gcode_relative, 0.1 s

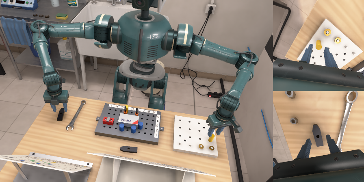R 388 -375 25, 1 0 -100, -22 98 0, 47. L 410 415 63, 0 0 -100, 40 -92 0, 35. Base. Camera 1059 107 874, -72 -9 -68, -16 99 5

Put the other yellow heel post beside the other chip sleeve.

T2 G91 G1 X0.3 Y-0.2 Z-7.7
